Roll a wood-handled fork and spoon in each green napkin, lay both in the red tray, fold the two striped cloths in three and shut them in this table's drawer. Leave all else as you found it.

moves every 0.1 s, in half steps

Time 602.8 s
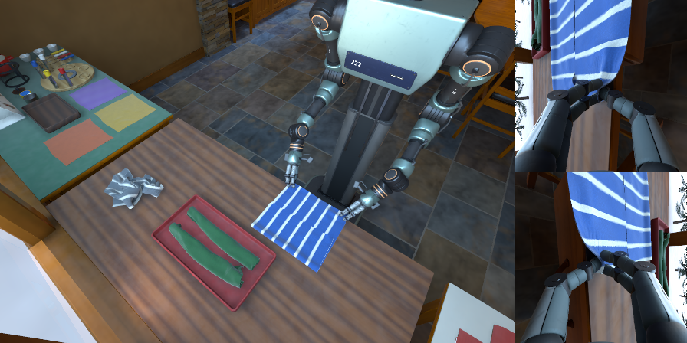C551 R540731415488565425456429445000t500493643i512506645m488507645e592658514 L590732376430565472544571555000t500505643i512494645m488494645e675659448

hold
Rm500490496
Ri500488494
hold
Rt500514492i500487494m500490495
hold
R499492498502500499500 L497492500503500500500
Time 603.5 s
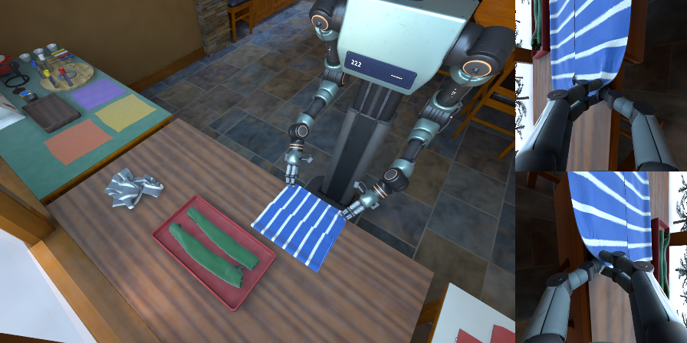C551 R540732415488565425456429445000t500495643i512505645m488504644e592658514 L590732376430566472544571555000t500505643i512494645m488494645e675659448

R499482498503498495500 L496480498506502498500
R498474497505498493500 L496472495508502497500
R495472497505498493500 L495470494508502497500
R493472495505498493500 L494472492508500497500
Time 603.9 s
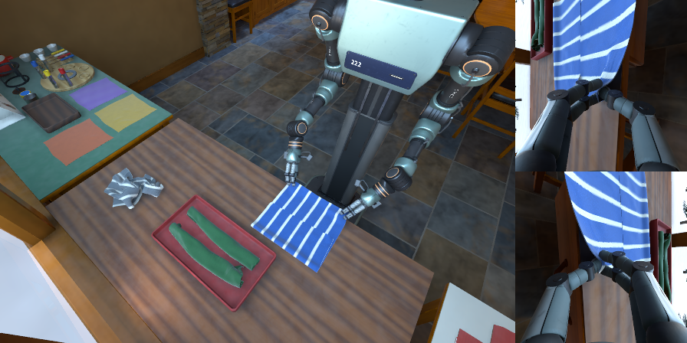C551 R540727414492568427454433442000t500495643i512505645m488504644e592658514 L589727375431568476546567558000t500505643i512494645m488494645e675659448

R492474493505498493500 L494474492509502495500
R494476492507498492500 L494476492509502495500
R494476492507498492500 L493476491508502497500
R494478492507498492500 L491476489509502495500
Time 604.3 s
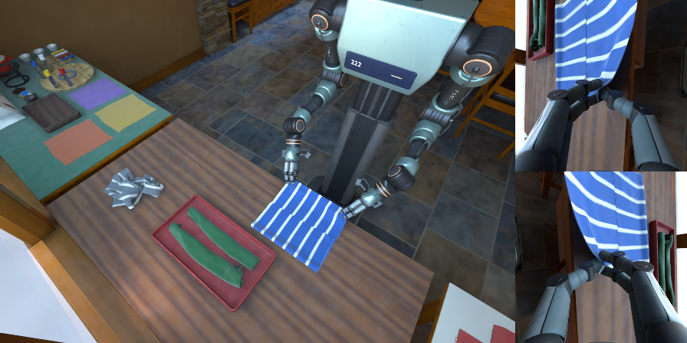C551 R538722413496572430451438439000t500495643i512505645m488504644e590659512 L588722373433571481549562561000t500505643i512494645m488494645e675660445

R491478492507498492500 L490476487511502494500
R489478489508500491500 L490478487511500494500
R489478486508500491500 L489478486511500494500
R488478484510498490500 L488478484511502494500
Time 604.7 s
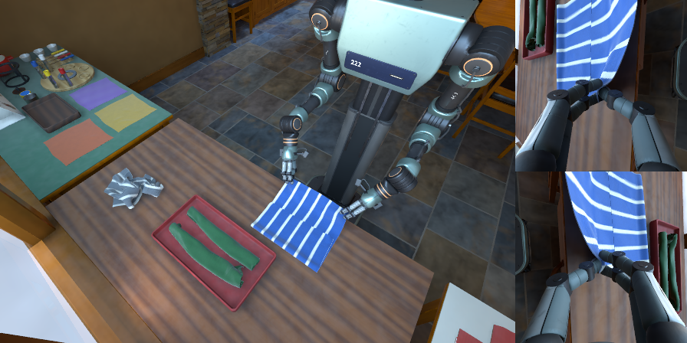C551 R536718410501576435448445435000t500495643i512505645m488504644e587661509 L586718371436576487552555566000t500505643i512494645m488494645e672662441

R486478483510498490500 L486478483511502494500
R486480483508498491500 L486480483511500494500
R486482483508500491500 L485482481509500493500
R484484482508500491500 L485484481511502491500
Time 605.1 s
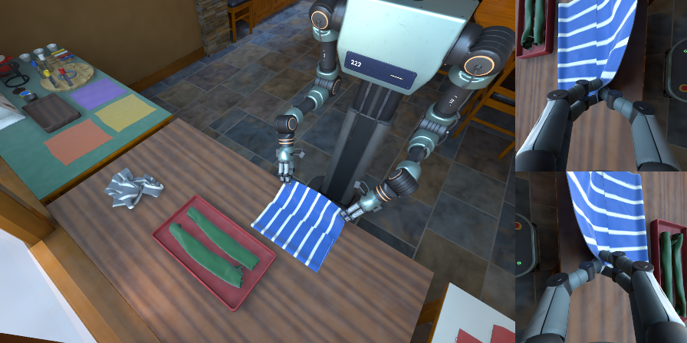C551 R533714407507580440445453431000t500495643i512505645m488504644e581664504 L583714367440579494555547569000t500505643i512494645m488494645e668664434

R482484481508498491500 L484486482512502493500
R484486480508498491500 L485488481511500494500
R484488480511500491500 L485488481509500493500
R484490480511500491500 L484488480511500491500
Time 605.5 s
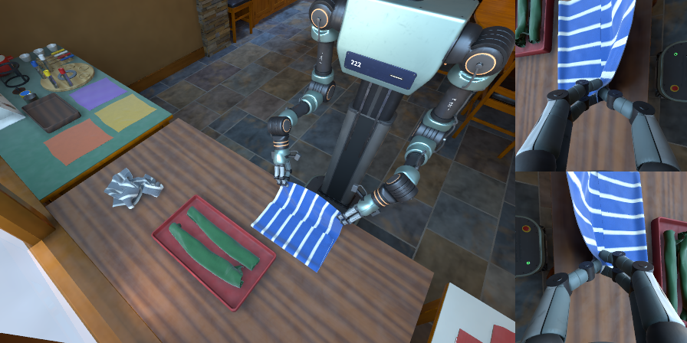C551 R530712402512583445443461428000t500495643i512505645m488504644e574666497 L579712363444583500557539572000t500504643i512494645m488494645e663666426

R483490478511500491500 L483488478511500491500
R480490478511500491500 L481490476511500491500
R483492478509500493500 L483492478509500493500
R481492476509500493500 L480492478509500493500
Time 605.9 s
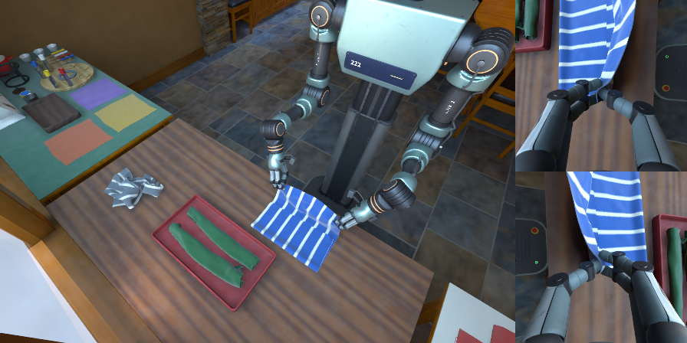C551 R526711398517585451441469426000t500495642i512505645m488504644e566666489 L576711358448585506559531575000t500504643i512494645m488494645e656667417

R481494476511500491500 L480494475511500491500
R484494482508500494500 L485496481508500494500
hold
R500498500
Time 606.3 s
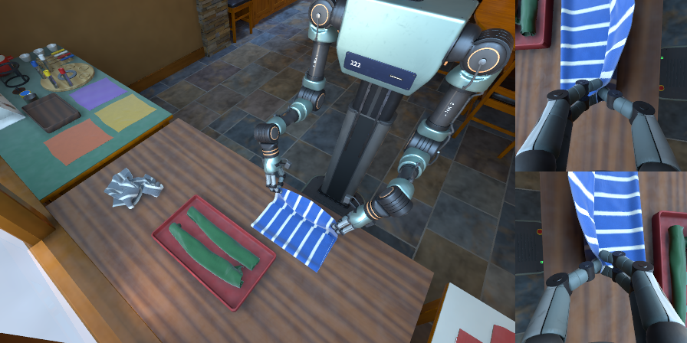C551 R523710394521587456440476424000t500495642i512505645m488504644e561666482 L573710354452587511560524576000t500504643i512494645m488494645e650666411

L502496503
hold
hold
hold
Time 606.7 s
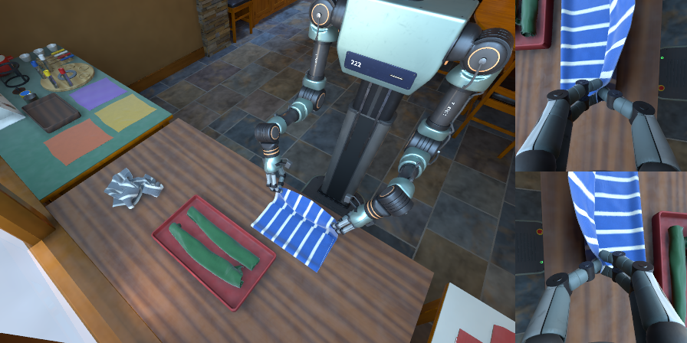C551 R523710394521587456440476424000t500495642i512505645m488504644e561666483 L573710355452587510560524576000t500504643i512494645m488494645e650666411

hold
hold
hold
hold
R501496502e498510497 Le498510497
